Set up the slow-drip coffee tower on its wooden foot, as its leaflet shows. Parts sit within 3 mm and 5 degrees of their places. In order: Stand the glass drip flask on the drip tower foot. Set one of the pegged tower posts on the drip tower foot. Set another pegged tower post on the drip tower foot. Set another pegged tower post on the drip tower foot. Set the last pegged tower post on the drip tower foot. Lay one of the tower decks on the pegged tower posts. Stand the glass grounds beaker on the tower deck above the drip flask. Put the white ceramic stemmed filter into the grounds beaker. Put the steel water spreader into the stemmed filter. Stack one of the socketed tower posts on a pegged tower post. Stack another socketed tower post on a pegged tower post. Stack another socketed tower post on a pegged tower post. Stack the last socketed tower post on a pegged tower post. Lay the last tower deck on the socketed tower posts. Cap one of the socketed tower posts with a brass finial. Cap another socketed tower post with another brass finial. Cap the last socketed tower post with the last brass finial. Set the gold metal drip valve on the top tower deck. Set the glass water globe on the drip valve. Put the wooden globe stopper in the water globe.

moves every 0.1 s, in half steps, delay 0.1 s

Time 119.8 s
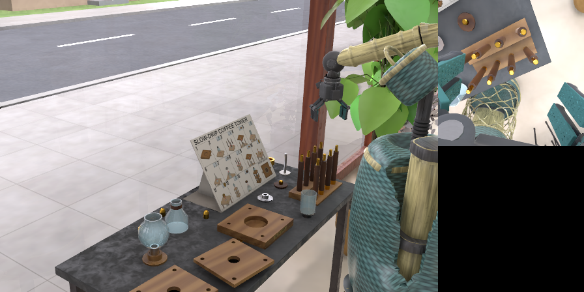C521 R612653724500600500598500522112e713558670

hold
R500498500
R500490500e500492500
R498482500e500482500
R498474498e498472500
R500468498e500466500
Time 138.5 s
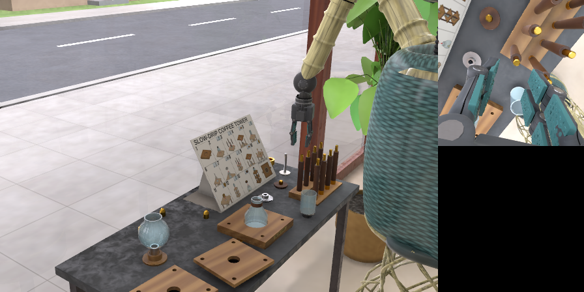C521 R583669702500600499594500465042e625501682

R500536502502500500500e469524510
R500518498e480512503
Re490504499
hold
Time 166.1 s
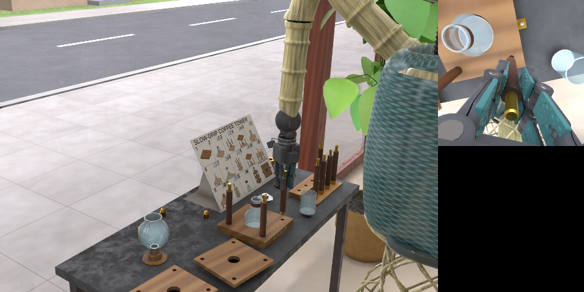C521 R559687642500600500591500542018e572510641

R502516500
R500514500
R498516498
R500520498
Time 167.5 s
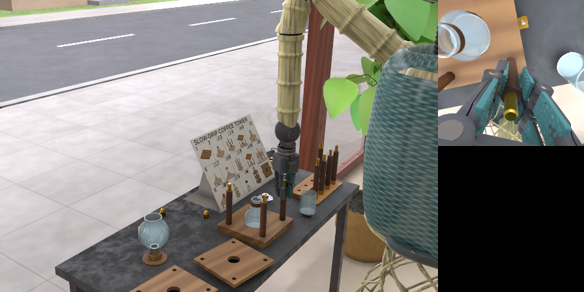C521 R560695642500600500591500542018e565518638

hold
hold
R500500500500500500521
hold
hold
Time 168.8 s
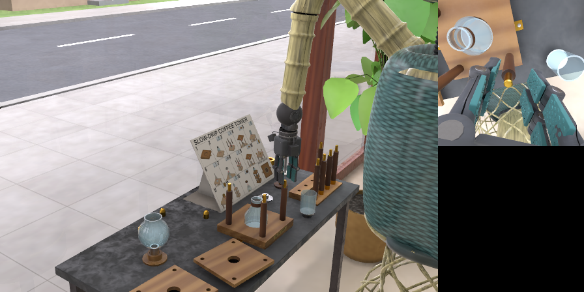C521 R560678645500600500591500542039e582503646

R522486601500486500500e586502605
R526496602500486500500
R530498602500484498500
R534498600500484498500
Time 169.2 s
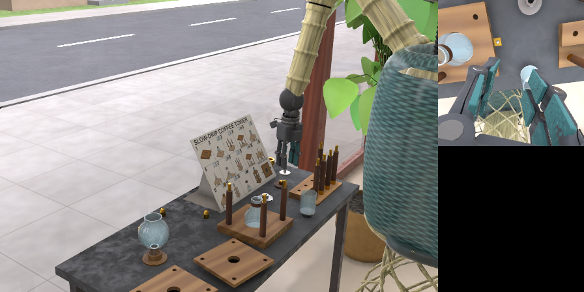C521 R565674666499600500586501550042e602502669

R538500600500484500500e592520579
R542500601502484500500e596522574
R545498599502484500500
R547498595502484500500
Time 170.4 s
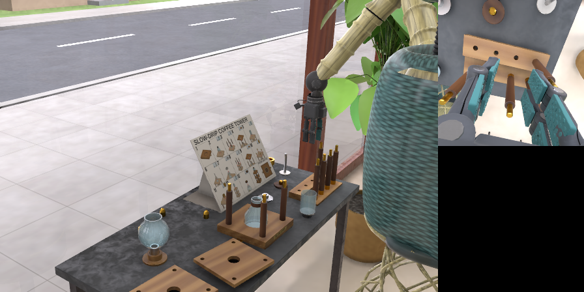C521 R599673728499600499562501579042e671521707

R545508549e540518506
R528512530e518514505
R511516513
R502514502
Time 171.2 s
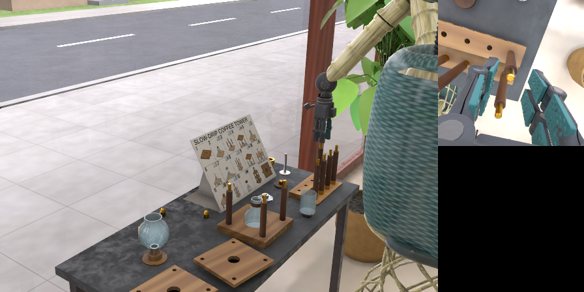C521 R610677740500600500558500581042e681527710

hold
R498498498
hold
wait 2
R498520500
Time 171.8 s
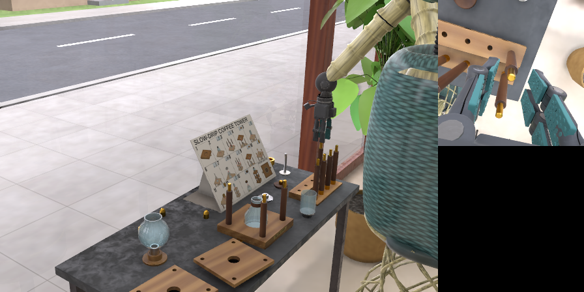C521 R610677740500600500558500581042e680527709

R500544500
R500560500e477532523
R500562500e477538525
R500552498e479530519
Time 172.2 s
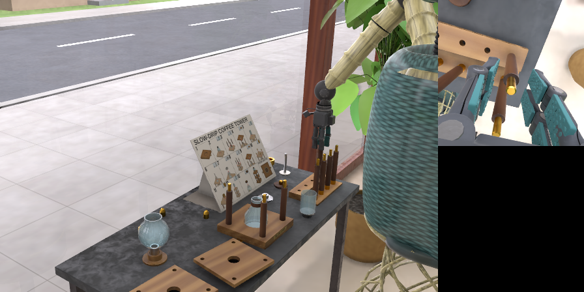C521 R610687740500600500558500581042e676532713

R500536498
R500522498
R498512498
hold
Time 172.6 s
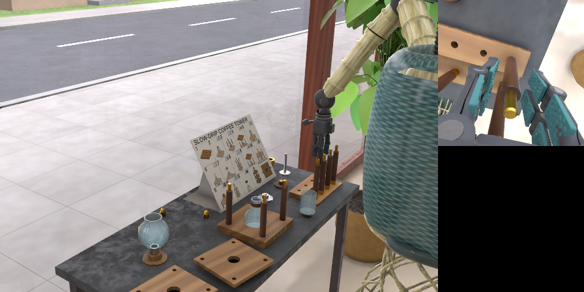C521 R610695740500600500558500581042e672537716

hold
R500498498500500500460
R500498498500500500460
R500498500500500500460
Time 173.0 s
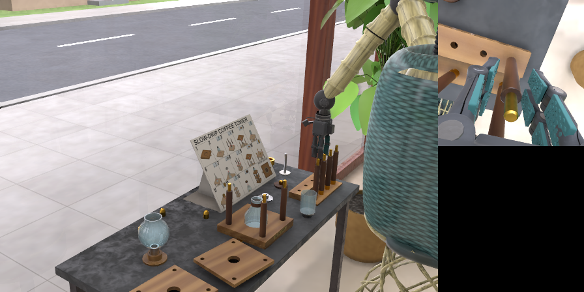C521 R610696740500600500558500581038e672538716

R500500500500500500472
hold
hold
R500496498
R500474498
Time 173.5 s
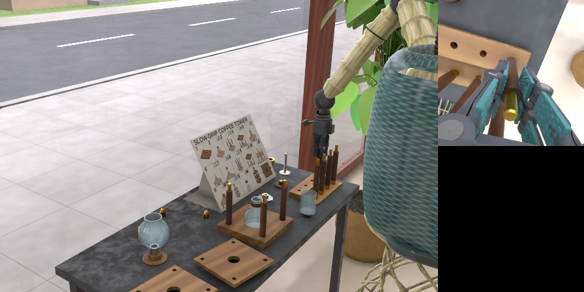C521 R610695740500600500558500581018e672538716

R494450494e521470483
R475444475e503462480
R454450455e473460480
R435466438e445462483
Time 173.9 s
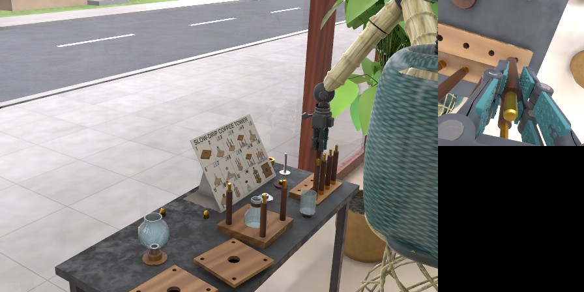C521 R607686737500600500558500581018e673532713

R424480428500500500500e425470486
R422490421e415476485
R422492423e415480483
R422494421e413482479
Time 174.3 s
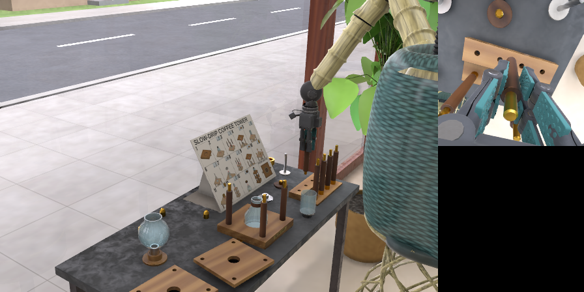C521 R590682721500600500558500581018e657524709

R420494423e413484477
R420494423e413486473
R422492423e418488469
R422492421e418488467
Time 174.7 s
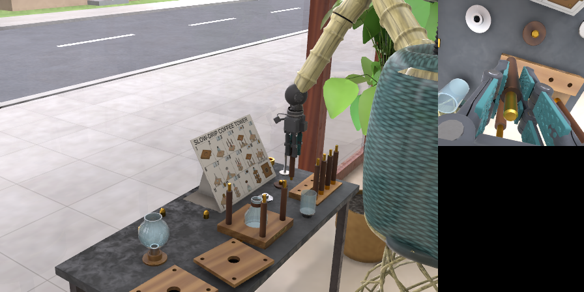C521 R573681704501600500558500581018e636520703

R422492421e420492465
R422492423e422494464
R422494425e426496462
R422492425e428498460
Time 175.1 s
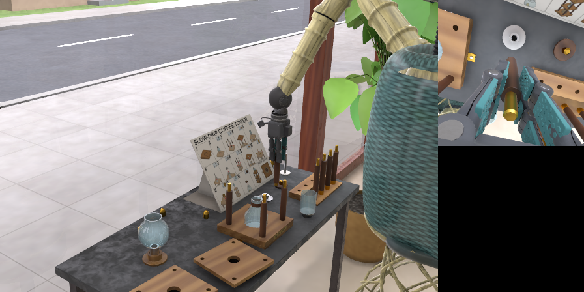C521 R556679687500600500558500581018e617518695

R424494426e430502460
R424494426e432504458
R428500428e436508460
R441508443e444512467
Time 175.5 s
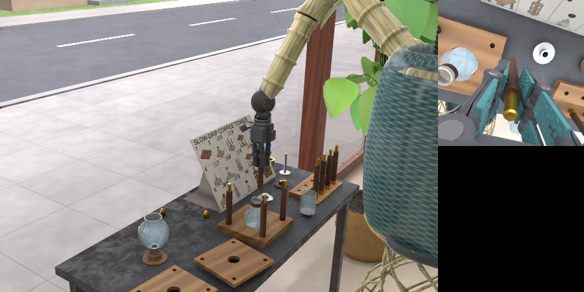C521 R539679670501600500558500581018e601518685

R458516460e453516475
R479522479500500502500e469516488
R492522496
R500512500
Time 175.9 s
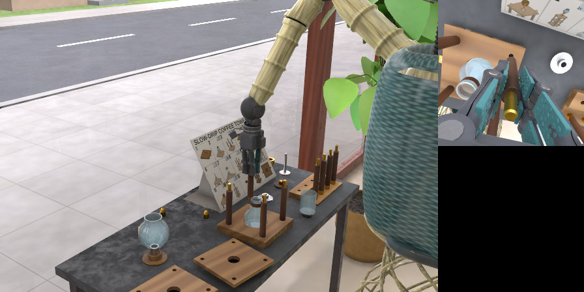C521 R531683662500600500558500581018e590521679

hold
hold
R500500500
hold
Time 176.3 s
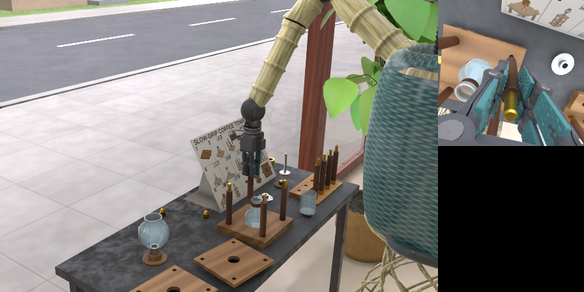C521 R531684662500600500558500581018e589522679

hold
R502500500
hold
hold
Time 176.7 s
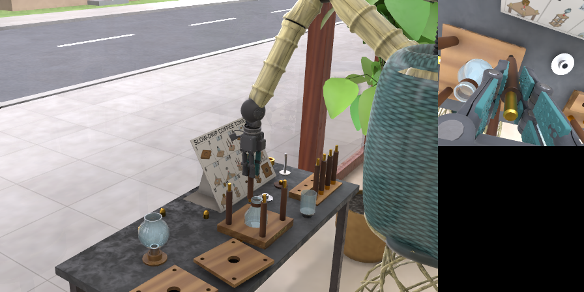C521 R531684663500600500558500581018e589522679

hold
R500512500
R500526500
R500528498
R500520498
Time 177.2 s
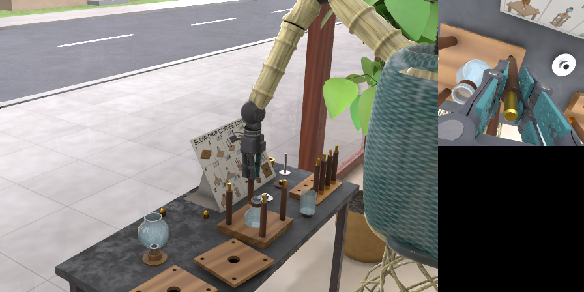C521 R531687663500600500558500581018e587524679

R500516498
R500514500
R500516500
R500518500
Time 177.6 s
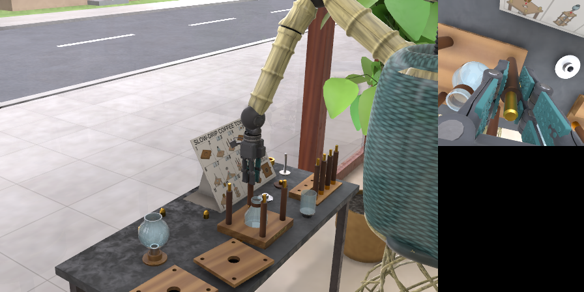C521 R531691663500600500558500581018e583526678

R500518500
R500514500e492512502
Re498506502
hold
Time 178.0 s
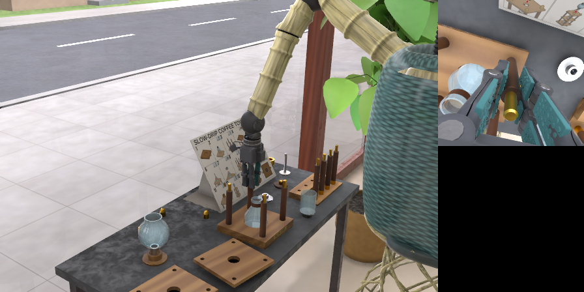C521 R531695663500600500558500581018e581529678

hold
R500502498
R500502498500500500521
hold
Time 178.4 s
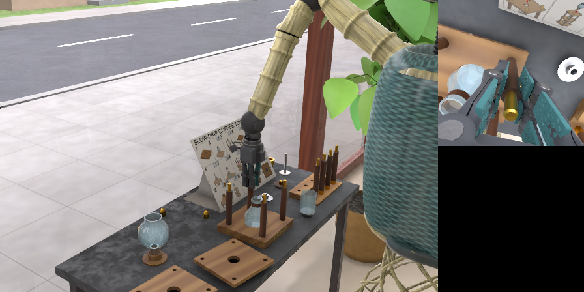C521 R531695663500600500558500581018e581529677

hold
hold
R500494500
R500472500
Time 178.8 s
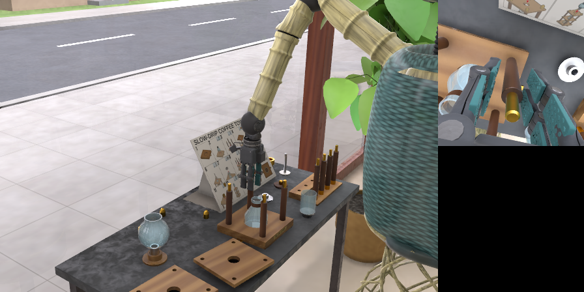C521 R531695663500600500558500581039e581529677

R500446500
R500420498e555454511
R498410492e561450511
R491424473498502496500e542462502
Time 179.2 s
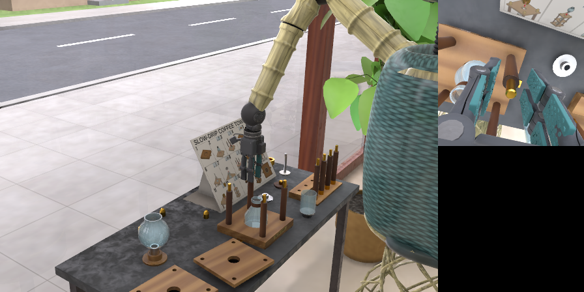C521 R531685663499600500558500581039e588522679

R483450451496504494540e510482493
R472478424492504492540e483502487
R467492406491506487538e463518484
R470500400489508487500
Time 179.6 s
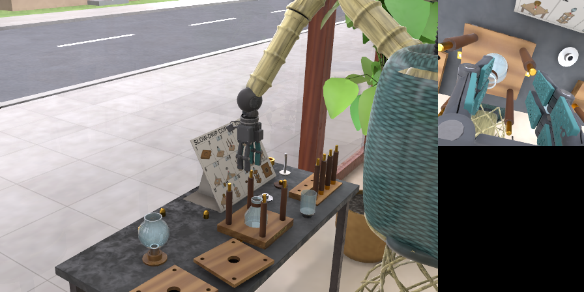C521 R528672652503600497560500580068e592517677

R472504400489508487500
R475516402489506487500
R477528403489506487500e445546483
R481538403489506489500e443554485
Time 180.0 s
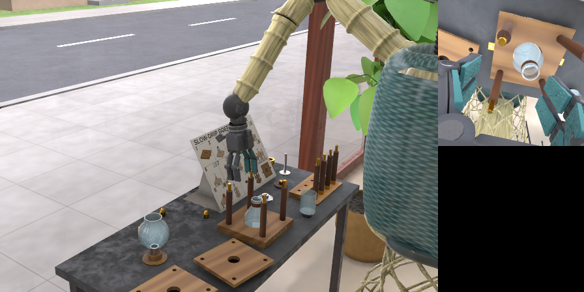C521 R522674630513599489564500577083e580523671

R487546407489506489500
R491552409489508489500
R497558414490508491500
R505564418490506491500
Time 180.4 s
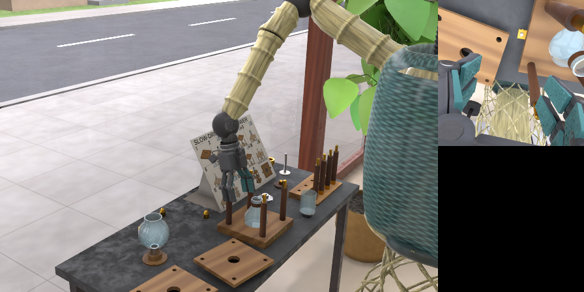C521 R518683609521596481568500573083e567535666

R514566427490504491500e455568483
R522566433492504494500e461566486
R525564443494504496500
R526560457
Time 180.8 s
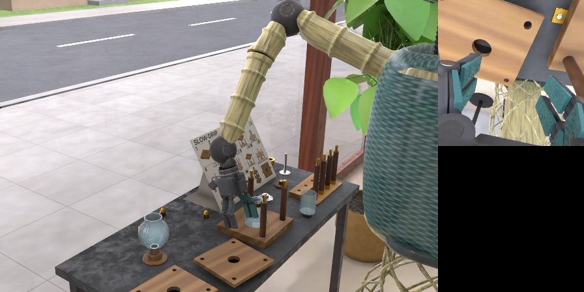C521 R521698593527593474571499571083e556549660

R526558469
R517542485
R506526498
R500514502
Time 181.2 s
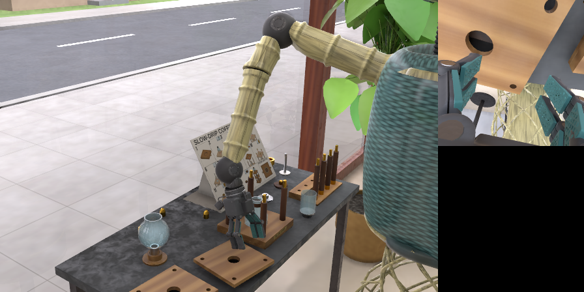C521 R526710586527592473571500570083e550557655

hold
hold
hold
hold
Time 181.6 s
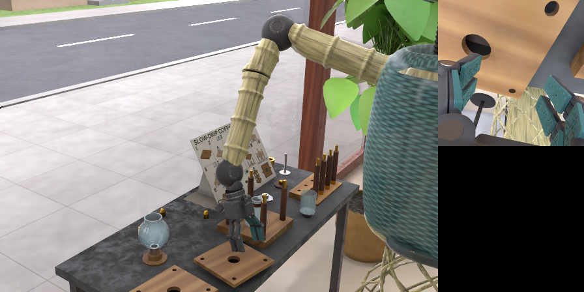C521 R526712586527592472571500570083e550558655

R500514498
R500530498
R500532498
R500526500e496524506
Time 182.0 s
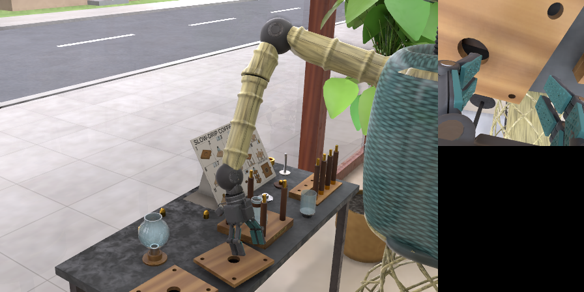C521 R526716586527592472571500570083e549561654

R502518500e498524508
R500512500e498512502
Re498504498
hold
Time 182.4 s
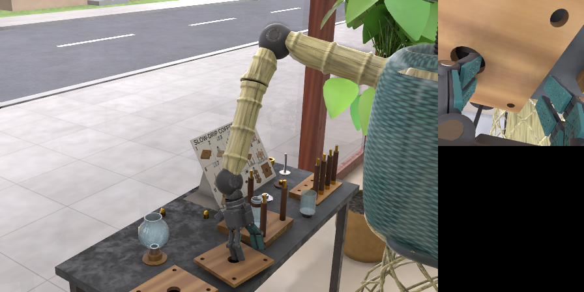C521 R526720586527592472571500570083e548565655

R502500500500500498460
R502500502500500498460
R500500500500502500460
R500502500500500500490
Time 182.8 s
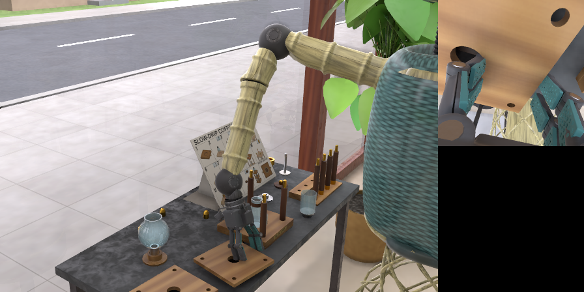C521 R526720586528592472572500570070e548566655

R500496500500500500490
R502474502500500500490
R502446506
R503420514
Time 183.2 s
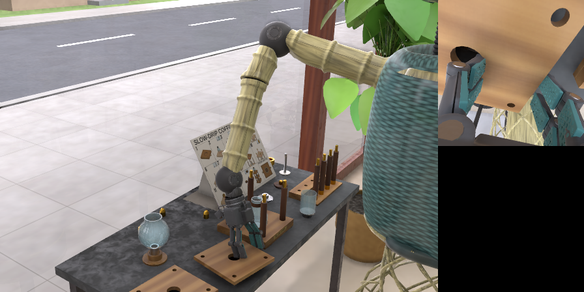C521 R526716586528592472572499570070e548564655

R507402524
R510396529498496500500e552422537
R510400531e556430539
R508402531500496500500e556434535
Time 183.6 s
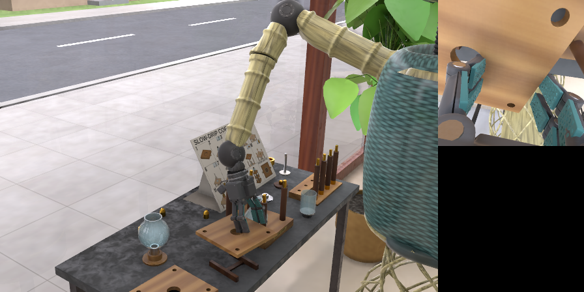C521 R528695591528592473571500571070e557547660

R508406531500496500500
R508422529
R509440525500498500500
R509464527500496500500
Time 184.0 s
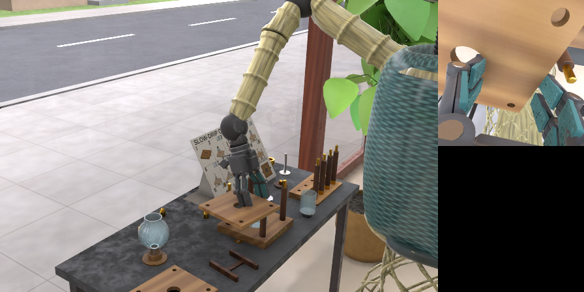C521 R530677598528592473569500572070e569533667

R510482535500496500500e528496532
R517490557498494500500e536502544
R523490581498492500500e547496551
R531490594500490500500e555496555
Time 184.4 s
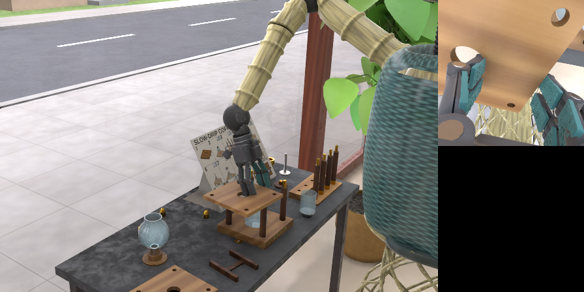C521 R533673609529592474566500575070e576530673

R533490598500490500500e559496555
R531492594500490500500e557498551
R529496590502490500500e554502545
R522502571e540504534
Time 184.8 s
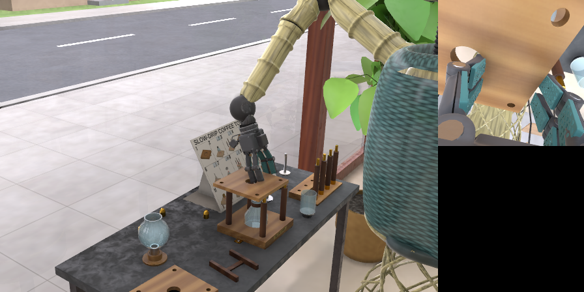C521 R540671630531592476560500580070e589529686

R515508549500496500500e525506523
R509514527500498500500
R502516508
R498510498
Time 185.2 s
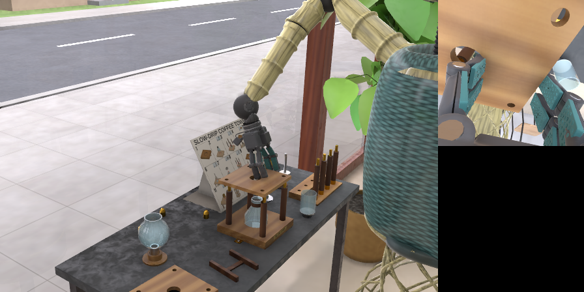C521 R543673640532592477558500581070e595531692

R500502498
hold
hold
hold
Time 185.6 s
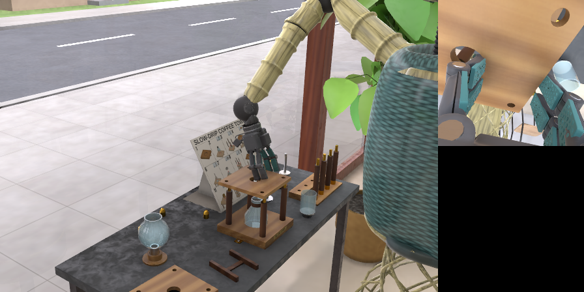C521 R543674639532592478558499581070e594531691

hold
R498498498
R500498496
hold
hold
